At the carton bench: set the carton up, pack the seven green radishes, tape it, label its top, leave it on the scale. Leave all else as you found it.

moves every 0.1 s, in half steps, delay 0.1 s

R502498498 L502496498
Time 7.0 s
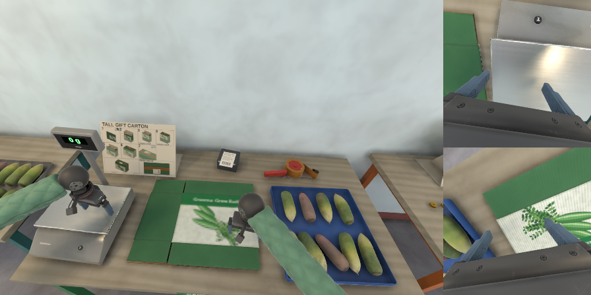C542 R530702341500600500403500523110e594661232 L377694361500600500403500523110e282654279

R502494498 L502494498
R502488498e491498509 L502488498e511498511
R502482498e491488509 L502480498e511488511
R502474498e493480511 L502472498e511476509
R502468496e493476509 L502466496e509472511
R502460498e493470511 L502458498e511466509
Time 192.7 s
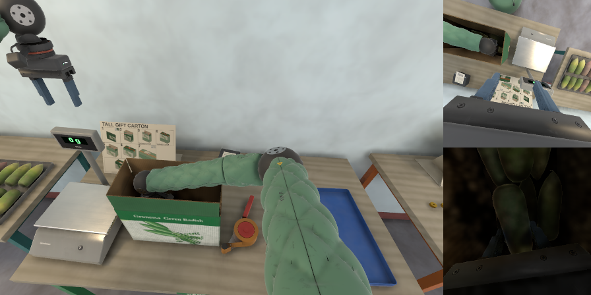C542 R434707372500600507494507400052e544597336 L391577379500600493400500506070e314540283

R502500498
R502504498
R502506498
R500504498
R500504498
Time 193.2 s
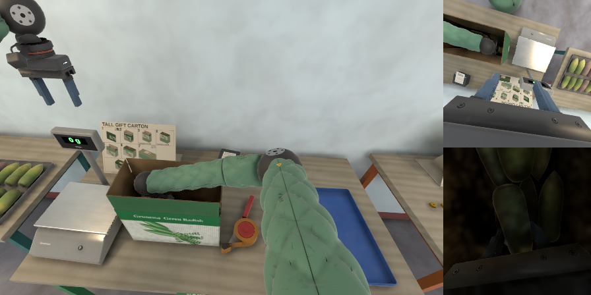C542 R434709373500600507494507400052e544598336 L391577379500600493400500506070e314540283

R500504498
R502504496
R502502496
hold
R500496498
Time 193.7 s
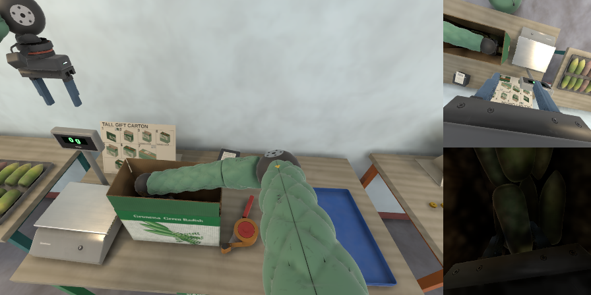C542 R434711372500600507494507400052e543599335 L391577379500600493400500506070e314540283

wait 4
R502496498
hold
hold
R500496498
hold
R500498498500500500511
hold
hold
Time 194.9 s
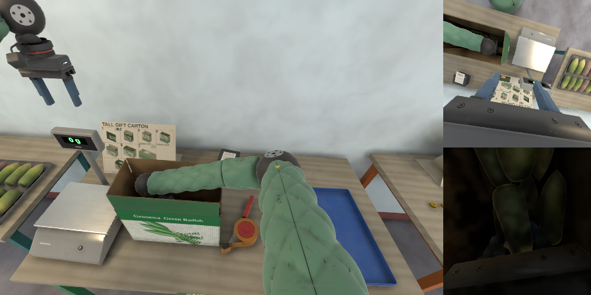C542 R434711373500600507494507400062e543599335 L391577379500600493400500506070e314540283

hold
R504492496
R517468492498500498500
R535440490496500498500e529470507
R551412486494500501500e553454506
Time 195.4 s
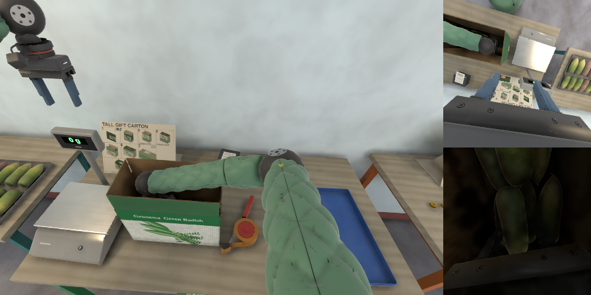C542 R438705372501600506494506400063e548595336 L391577379500600493400500506070e315540283

R562392481492500501500e568448500
R566382478490500501500e570442498
R566372480490500499500
R552372484492500499500
R539364487
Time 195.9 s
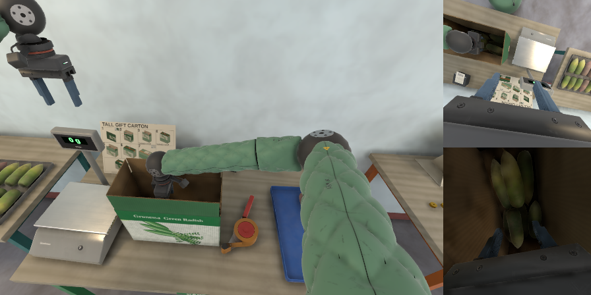C542 R453678367500600499494499400063e566581335 L391576379500600493400500506070e314540283

R523360489496500500500e532440500
R511360493e519440504
R508356499498504498500e513442505
R511358505498512498500e509442505
R524364517500528500500e518448498
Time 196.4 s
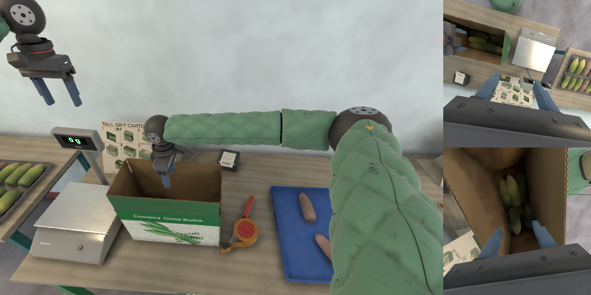C542 R459637366500600497490497401063e580561333 L391577379500600493400500506070e314540283

R542370531502542500500e527452491
R555390538502554498500e527458489
R562406545500562498500
R562418547500564498500
R560424547502566498500
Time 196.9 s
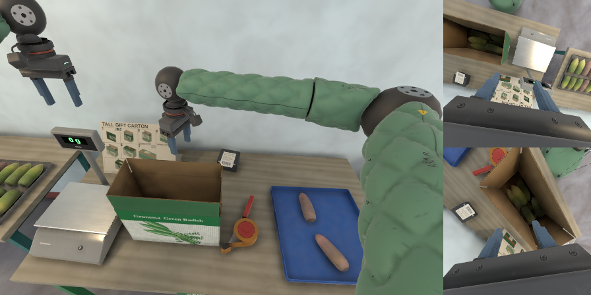C542 R473611376499600498448498415063e589551328 L391577379500600493400500506070e315540283

R558428546504564498500
R555434542502558498500e513478492
R553438538502554500500e506476495
R544444533502546500500
R535458524502536498500
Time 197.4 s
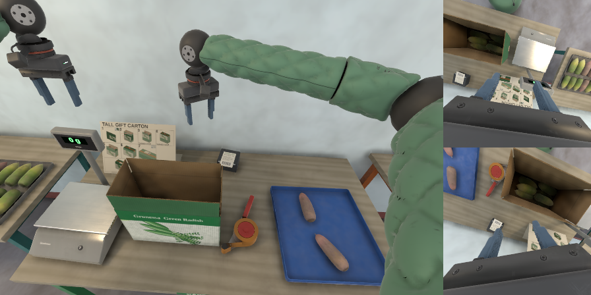C542 R488593389499600500411499455063e597543323 L391577379500600493400500506070e314540282

R526466519502528498500
R513480511502516500500
R504490502500506500500
hold
hold
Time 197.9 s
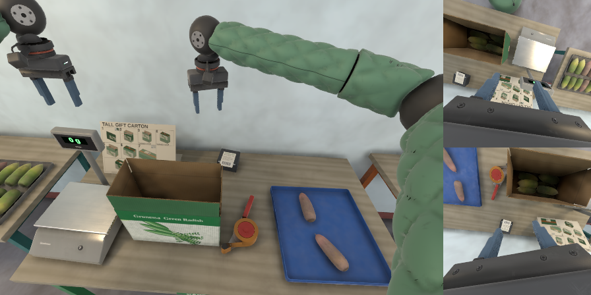C542 R493588393500600500404500472063e599541322 L391577379500600493400500506070e314540282

hold
hold
R497496494
R495496494
hold
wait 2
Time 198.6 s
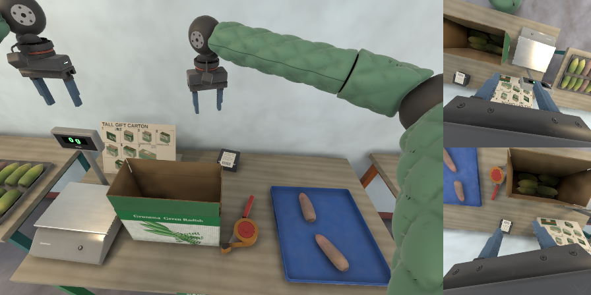C542 R493588392500600500404500471063e599541322 L391577379500600493400500506070e314540282

B499503496
B496513485
B491527469
B488539455
B486548444
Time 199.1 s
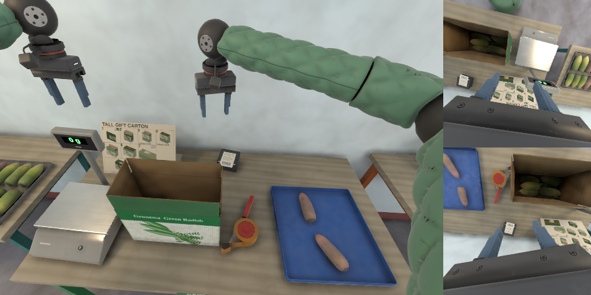C542 R501589387500600500403500478063e600541312 L398577380499600492401500513070e314540285

B485553439
B484555438
B484553440
B486544449
B489533461
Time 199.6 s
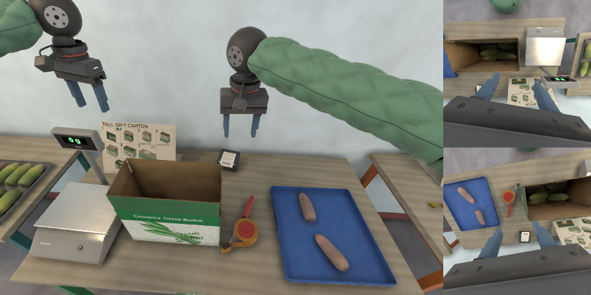C542 R518587357501600501400501500063e601541265 L416576373498600494406500534070e316540302

B494518477
hold
hold
hold
hold
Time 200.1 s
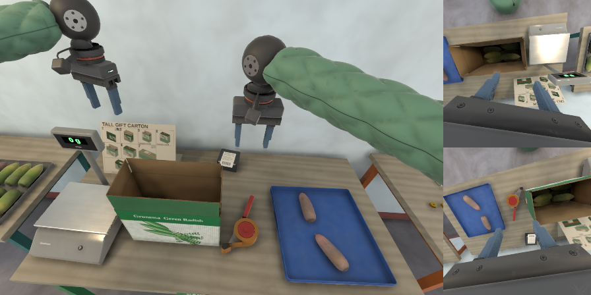C542 R525589351500600500400500506063e600541248 L424577373497600493408500540070e319540308

hold
hold
hold
hold
hold
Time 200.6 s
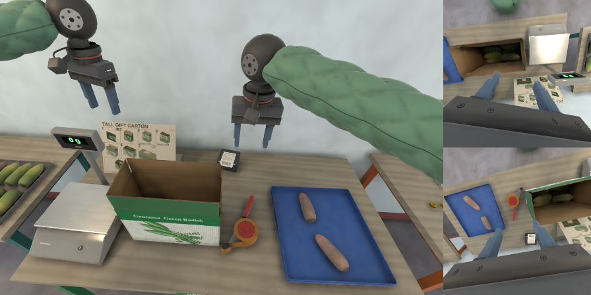C542 R523588350500600500400500505063e599541248 L423576372497600494408500539070e318540308

hold
R498498496 L498498496
R495504494e488514518 L495506494e513516505
R493518495e490530517 L493520495e515530504
R494532497e488544518 L494534497e519544506
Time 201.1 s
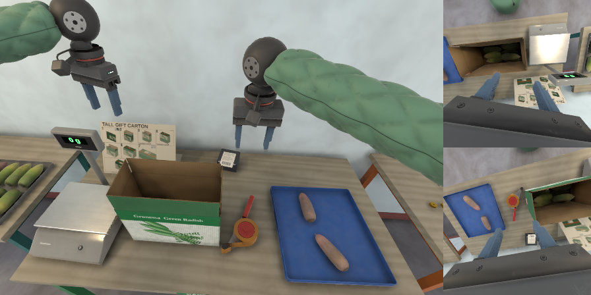C542 R524591350500600500400500506063e600544248 L423579372497600494408500540070e318543308

R496542500e490550517 L496542498e521552508
R500552500e490552515 L498552500e519556508
R500544498e491546513 L500544498e517548506
R498540496e490548515 L500540496e517548506
R498538496e490550515 L498538496e517550506
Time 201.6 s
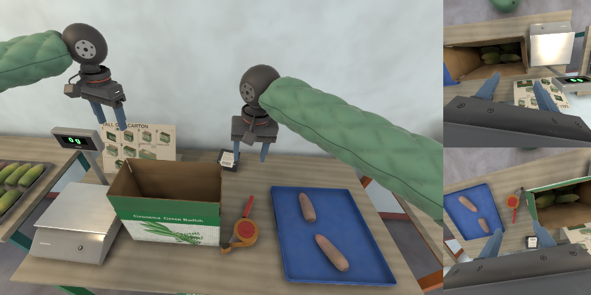C542 R524602351500600500400500506063e599553248 L423591373497600493408500539070e318553308

R498542496e490552515 L496542496e517554506
R496542496e490550515 L496542496e517554506
R496542498e490552515 L498542496e517552506
R498540498e490550515 L498542498e517550506
R498540498e490550515 L498542498e517552506
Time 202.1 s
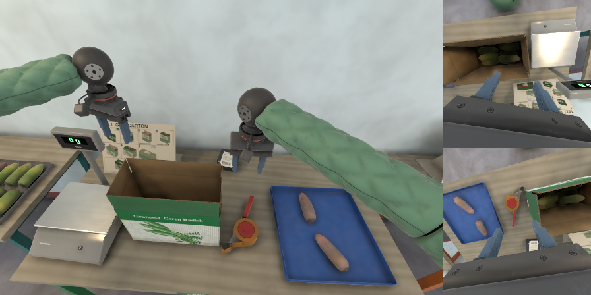C542 R524616351500600500400500505063e599568248 L423605373497600493408500539070e318567308

R498538496e490550515 L498540496e517552506
R498526496e490544515 L498526496e517544506
R498512496e490530515 L498512498
Re490514515
L498498496
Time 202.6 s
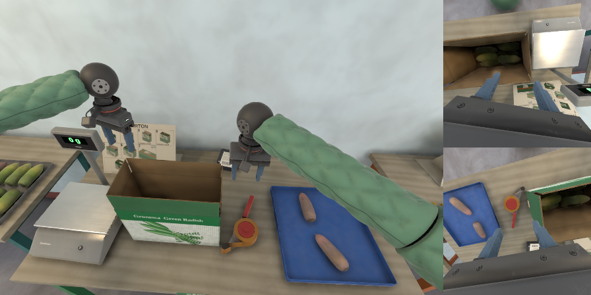C542 R524623351500600500400500505063e599576248 L423611373497600493408500540070e319575308

hold
hold
hold
R490520521500500500460 L468526504502488500460
R481542546500500500460 L434556508506474499460
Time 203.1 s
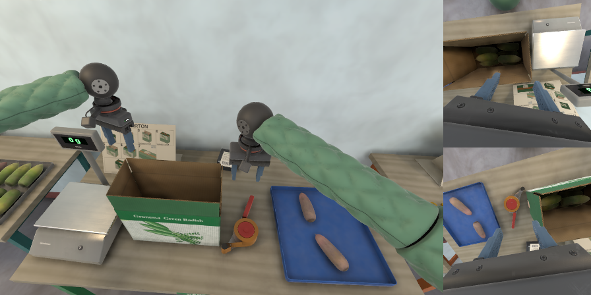C542 R524623351500600500400500505063e599576248 L423612373497600494408500539070e319575308

R471560564500500500460e470518540 L407580513508464497460e436546473
R468566568500500500460e447530565 L405590513508462497500e440550471
R464570558500502498471e445540565 L434600508506468497460e466554482
R460572541e448540558 L472608503506478497470e491556493
R462566522e457536545 L508600497504488500500
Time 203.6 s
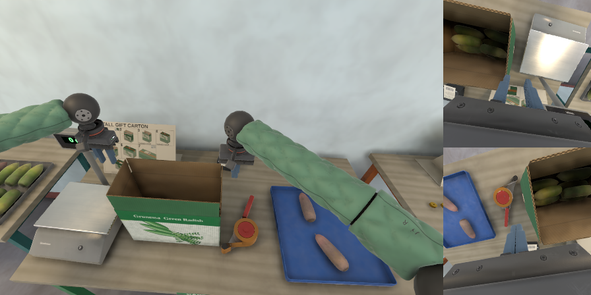C542 R515643368500600499400500506000e588584264 L403640376500600500400500508009e301589300

R463554508e464532536 L530576495
R454536503e462520539 L548550494
R446526500e460520539 L552532494
R440518501 L552530494
R444528502 L550536494
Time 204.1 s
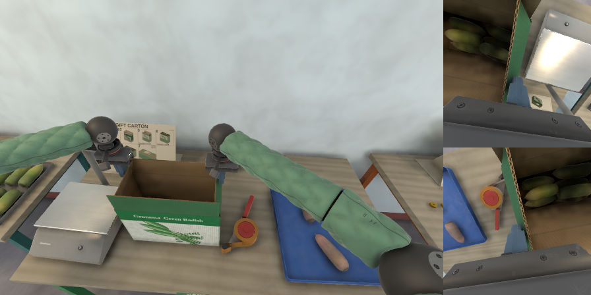C542 R502654370500600500400500506000e581588271 L414653375500600501400500506000e309595303

R452542502 L544546495
R460552503 L538554496
R458562503 L538562496
R460564501 L538564494e546534511
R483562496 L513562494
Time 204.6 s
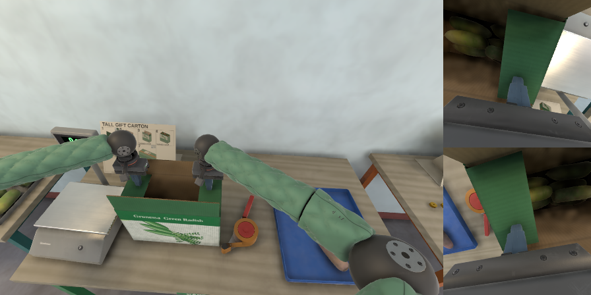C542 R492666371501600500400501506000e575594275 L424666375500600500400500506000e316602305

R511554495 L484552498
R530544495 L466542498
R538532494e503518494 L460530499
R536520494e504508496 L462520500
R532512494 L468510500
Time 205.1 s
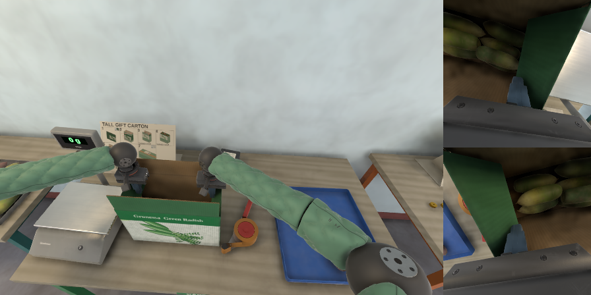C542 R497678371500600500400500506000e576599274 L419678375500600500400500506000e315607304

R526506495 L474504499
R516500496 L482500500
R510498497 L488498499
hold
hold
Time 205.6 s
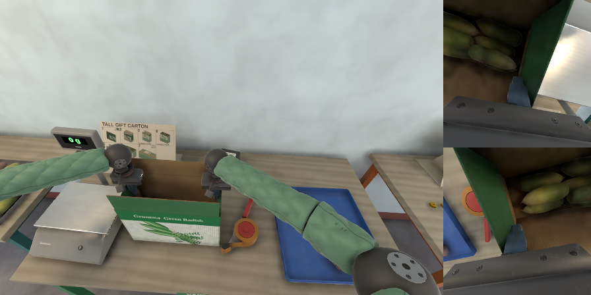C542 R501679370500600500400500506000e578599272 L415680375500600500400500506000e311608302

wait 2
R506498497 L498496498
R494496499 L508494499
R480490498 L522488497
R460476501 L540474497
R450458500 L548458496e549486523
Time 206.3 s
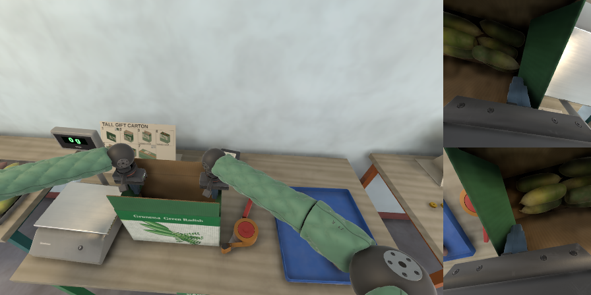C542 R496678371500600500400500506000e576599274 L420678375500600500400500506000e315608304

R462438498 L536438496e539474520
R478424499 L518420496e526472515
R490432497 L506410495e513466511
R494446497 L501402494500502500500
R498450498 L497392490500512500500
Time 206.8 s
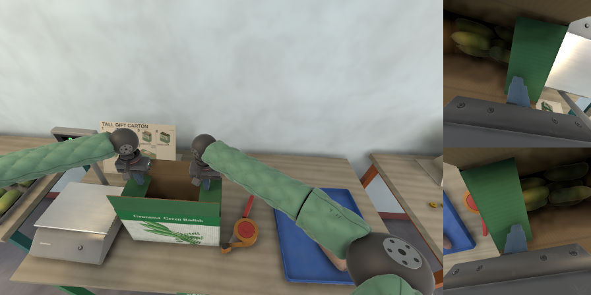C542 R491662371500600500400500506000e575593276 L425657374500600500400500506000e318597306

R498442500 L494388483500526500500
R498434498e487476512 L490410469500544500500e492464501
R494430499e485472514 L489442457498558500500e492474499
R487428506e478476521 L489466453498564500500e492488497
R479434512e469480528 L489478455500564500500e489498495
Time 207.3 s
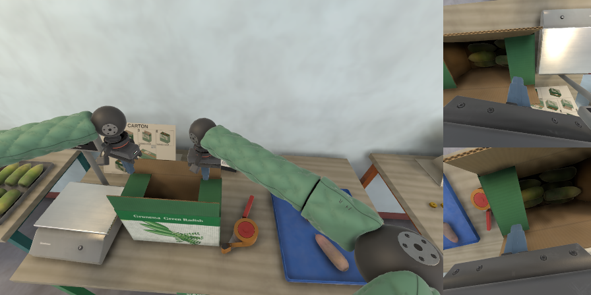C542 R490647371500600500400500506000e575586276 L424637367500600500409500542000e314588306

R470446522 L489486457500564500500e489504495
R463456526 L489488455500566500500e489500495
R459472527 L489490455500562500500e489500495
R461478529 L489488455500562500500e487504493
R463482526 L491490455498562500500e487504493
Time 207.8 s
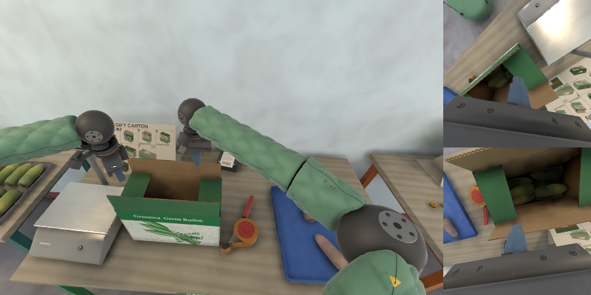C542 R481635379500600500400500506000e565580284 L421634355500600501454499589000e306586302

R467484524 L489490459498558500500
R468488520 L492490463500552500500
R472490517 L494492468500544500500
R476490517 L495492472500536500500
R481492512 L495494478500528500500
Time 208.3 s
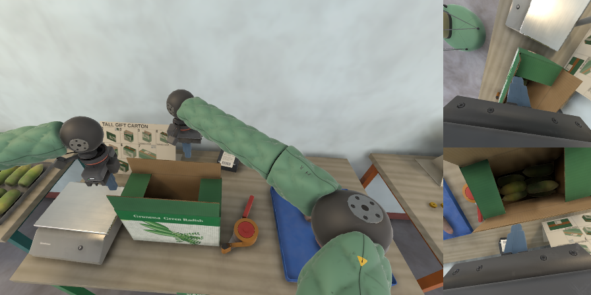C542 R473633385500600500400500506000e558579289 L419633346500600500496500600000e302586300

R489494507 L496494486500516500500
L499496494
hold
hold
R500496496
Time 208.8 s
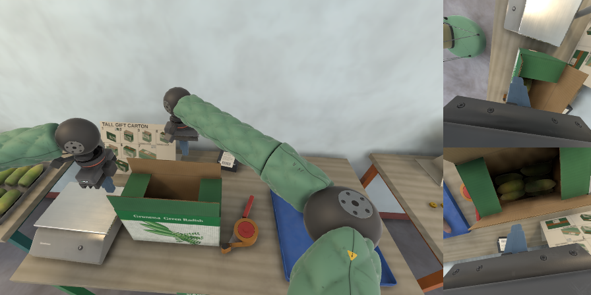C542 R471632387500600500400500506000e555579290 L419632344500600500506500600000e300586299

hold
hold
R502498498 L502498498
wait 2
R500496496
hold
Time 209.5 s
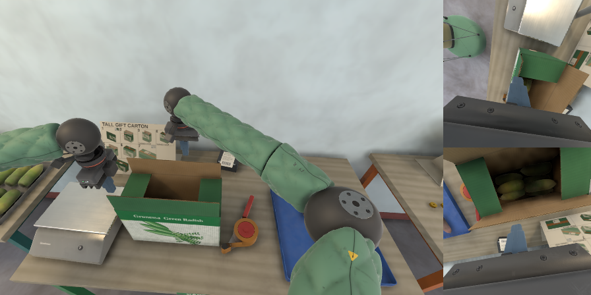C542 R471632386500600500400500506000e555579290 L419632344500600500505500600000e301586300

R500504500500500500540 L500504498500502500500
R502520504500500500540 L502520500
R502532504500500500540 L502532500
R502536500500500500540 L502536500e511518505
R502532498500500500527e485518508 L502530498
R500524496e481516510 L500518496
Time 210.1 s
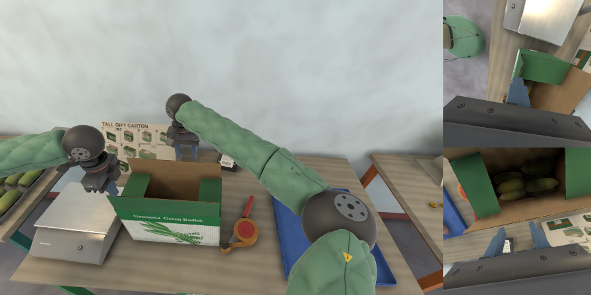C542 R472639387500600500400500506057e555583291 L419639345500600500506500600000e301588300

R500512496 L500510496
L500508496
R501504488 L500508496
R499506478
R498510466
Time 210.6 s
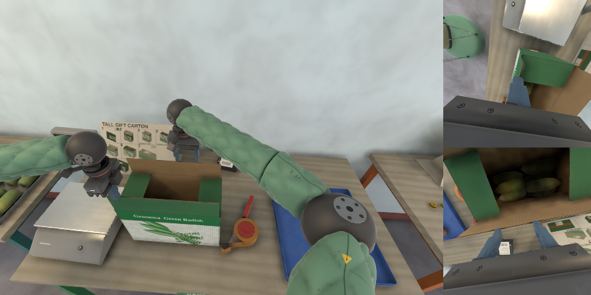C542 R472642386500600500400500506065e556584290 L419642344500600500506500600000e301589299

R499514456
R498522452
R498528450e511518493
R498536450e513520490
R499542456e506524495
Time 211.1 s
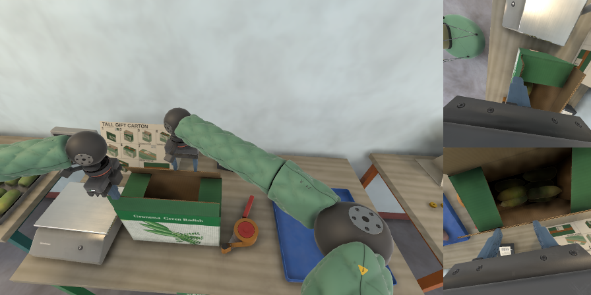C542 R471645376500600501400500507065e561585286 L419642345500600500506500600000e301589299

R498544464
R498548468
R499550474
R500546482
R501544488 L501506508
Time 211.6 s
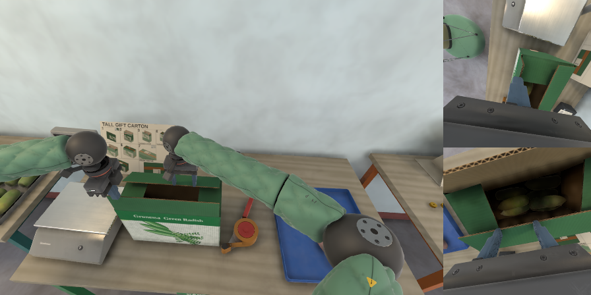C542 R470655367500600500400500507065e565590283 L419642345500600500506500600000e301590300

R501538492 L500506520
R502526496 L502510532
L503514542
R502488498 L501520546
R502458498e491482509 L501526546
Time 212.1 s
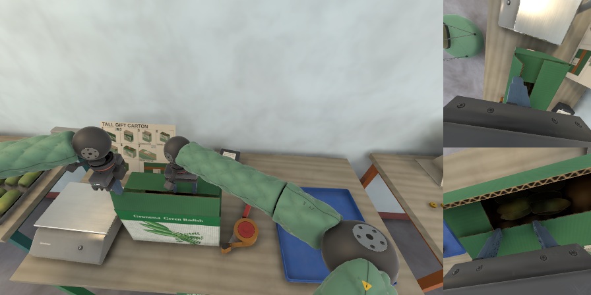C542 R470662366500600500400500507065e566594283 L420643352500600500506500600000e305591301

R502422498e497462506 L501532542
R502390496502498500500 L500538538
R516382498502484500500 L502540532
R542406501500462500500 L501542526
R561440503498446500500 L501544522e523522507
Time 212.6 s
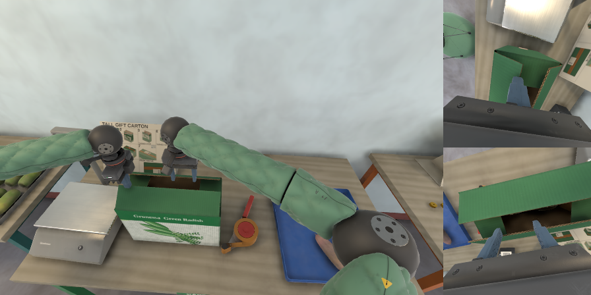C542 R473639366500600501400500498065e570582281 L421652363500600500506500600000e309595303

R571470506498440498500 L500546516
R573492508500440498500 L499540510
R571500508500438500500e524500481 L499536506
R569500506500438500500 L498524502
R571498504500436500500 L498512500
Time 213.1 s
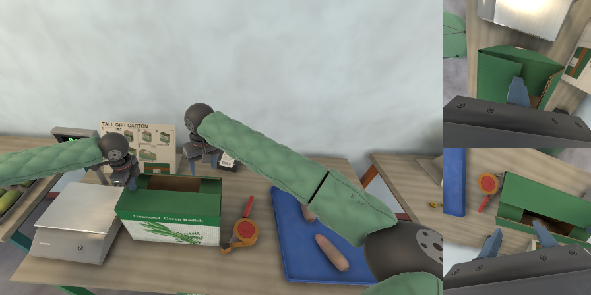C542 R491634368500600500414500450065e577580274 L421661367500600500506500600000e311598303

R569500504500438500500 L498488498
R569500506500438500500 L498460498
R567502504500438498500e513504488 L500426500
R565506505502438498500e511504489 L500400500e516456512
R565510505502436500500e509510489 L508382499e520446514
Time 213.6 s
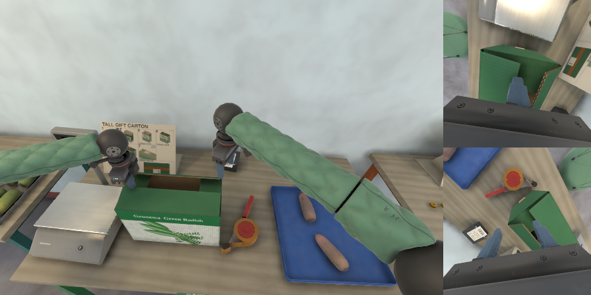C542 R510635370500600500456500410065e585581267 L421655367500600500506500600000e310596304

R563518503500438500500e507514493 L524384497e534448518
R557526503500438500500e502520498 L540404493
R553534504500438500500e500518500 L548422496
R547544505502438500500 L546440499
R541556503502436498500 L542456497
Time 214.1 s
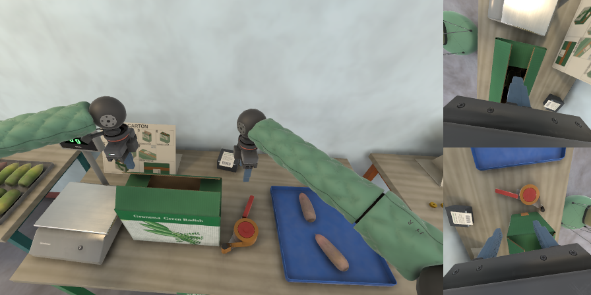C542 R527642371500600500514500401065e590583260 L429628367500600500506500600000e317582307

R532570502500436498500 L530468499
R522584499500438500500 L512486499
R514602498500440500500e485544512
R504608500502446500500e478542521
R500606498502450500500
